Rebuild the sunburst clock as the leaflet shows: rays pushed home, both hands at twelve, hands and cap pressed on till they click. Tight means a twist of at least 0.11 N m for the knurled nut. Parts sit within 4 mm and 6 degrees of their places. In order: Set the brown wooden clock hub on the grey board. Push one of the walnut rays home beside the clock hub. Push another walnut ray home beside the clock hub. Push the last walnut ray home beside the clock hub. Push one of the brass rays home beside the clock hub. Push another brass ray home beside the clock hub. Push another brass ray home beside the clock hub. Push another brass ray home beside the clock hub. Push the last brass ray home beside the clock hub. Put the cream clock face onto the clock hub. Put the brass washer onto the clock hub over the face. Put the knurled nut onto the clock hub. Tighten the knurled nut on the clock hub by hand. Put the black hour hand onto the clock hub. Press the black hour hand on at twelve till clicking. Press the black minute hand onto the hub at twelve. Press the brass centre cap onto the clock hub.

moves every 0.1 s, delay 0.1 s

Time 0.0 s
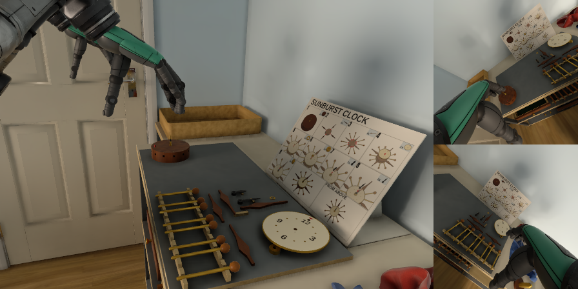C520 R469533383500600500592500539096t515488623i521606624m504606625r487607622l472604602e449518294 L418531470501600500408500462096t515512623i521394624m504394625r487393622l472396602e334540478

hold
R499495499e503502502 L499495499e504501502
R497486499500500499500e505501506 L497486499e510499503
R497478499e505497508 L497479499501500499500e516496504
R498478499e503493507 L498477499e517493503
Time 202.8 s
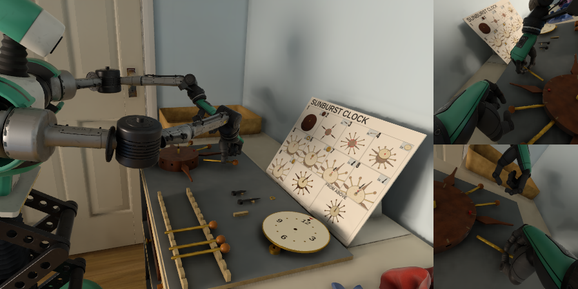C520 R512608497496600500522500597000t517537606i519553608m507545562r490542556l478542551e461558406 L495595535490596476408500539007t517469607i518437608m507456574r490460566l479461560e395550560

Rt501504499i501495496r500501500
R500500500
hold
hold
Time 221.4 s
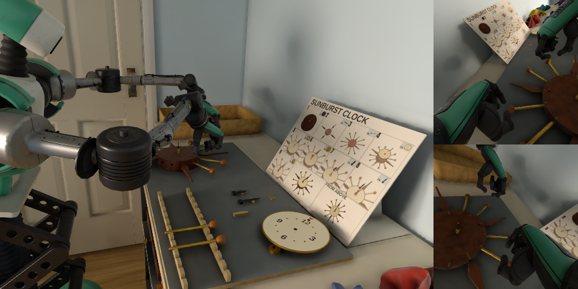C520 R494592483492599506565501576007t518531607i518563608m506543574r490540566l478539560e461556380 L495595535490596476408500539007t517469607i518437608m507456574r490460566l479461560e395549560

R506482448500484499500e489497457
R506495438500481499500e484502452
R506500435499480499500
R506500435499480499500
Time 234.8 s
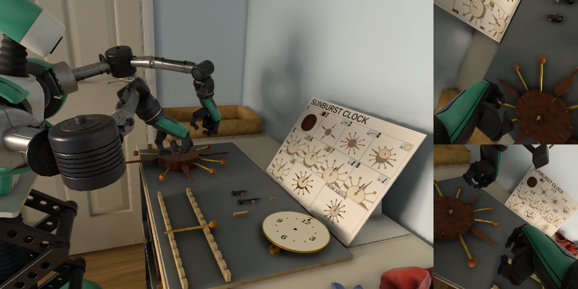C520 R474586453498600506593500537007t517531607i518563608m507543574r490540566l478539559e454545359 L489585508449583520414450489007t517469607i518437608m507456574r490460566l479461560e417529535

R518500461499468500500
R518499461499468500500
R518500461500467499500
R518500462500467499500 L500500500
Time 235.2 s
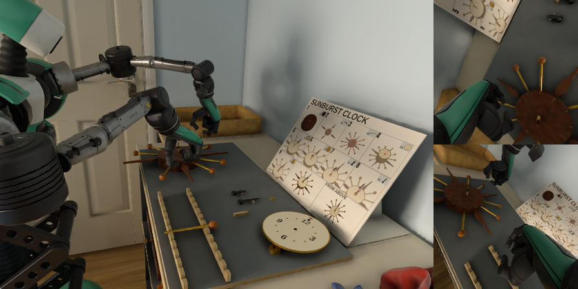C520 R481585437496600503568501574007t517531607i518563608m507543574r490540566l478539559e440546339 L489585508449583520414450489007t517469607i518437608m507456574r490460566l479461560e417528535

R518501461500467499500
R518500461500467499500
R518500461500467499500
R517500462500467499500
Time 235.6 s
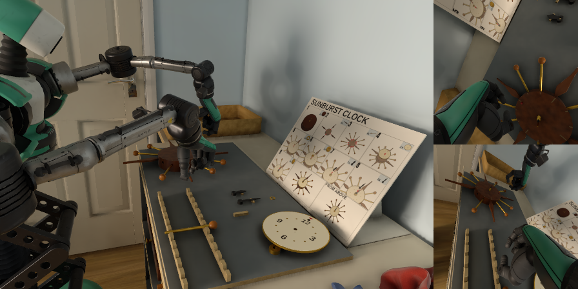C520 R489586419498600501522499597007t517531607i518563608m507543574r490540566l478539559e432548333 L489585508449583520414450489007t517469607i518437608m507456574r490460566l479461560e417529535

R517500463499466499500
R515504466499468499500
R513511470499472499500e512501510
R509523478499479499500e508502507
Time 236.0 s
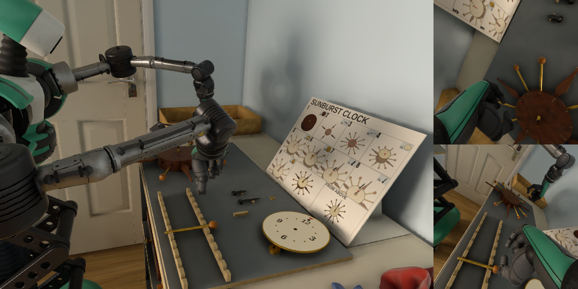C520 R495587406499600501484499599007t517531607i518563608m507543574r490540566l478539559e435549335 L489585508449583520414450489007t517469607i518437608m507456574r490460566l479461560e417528535

R505534487
R502536494
R500528498
R500517500500500500500
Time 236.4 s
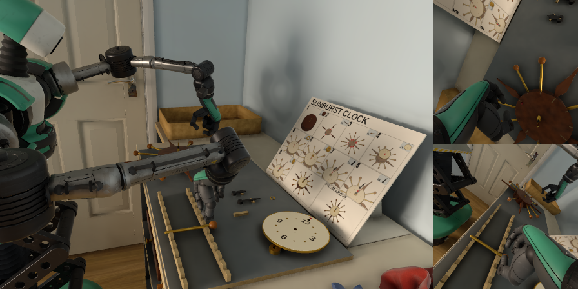C520 R497600401500600500471500596007t517531607i518563608m507543574r490540566l478539559e437552337 L489585508449583520414450489007t517469607i518437608m507456574r490460566l479461560e417529535

hold
hold
hold
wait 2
R493502501
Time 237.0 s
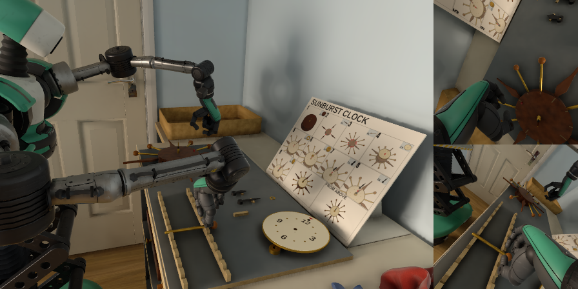C520 R497602401500600500470500596007t517531607i518563608m507543574r490540566l478539559e437552337 L489585508449583520414450489007t517469607i518437608m507456574r490460566l479461560e417529535

R488506502500499500500
R489510501
R495512501
R498513500
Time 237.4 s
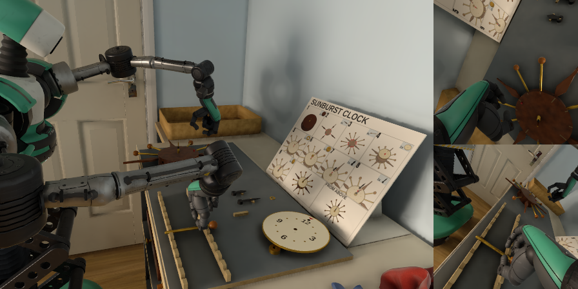C520 R494605402500600500470500595007t517531607i518563608m507543574r490540566l478539559e435552335 L489585508449583520414450489007t517469607i518437608m507456574r490460566l479461560e417529535

R499512500
R500507500
R500502500
hold
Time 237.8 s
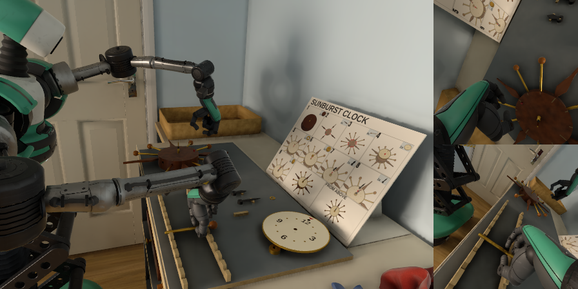C520 R493609402500600500470500595007t517531607i518563608m507543574r490540566l478539559e435553336 L489585508449583520414450489007t517469607i518437608m507456574r490460566l479461560e417529535

hold
Rt500505500i500495500
hold
Ri500495500
Ri501494500
Ri501494500
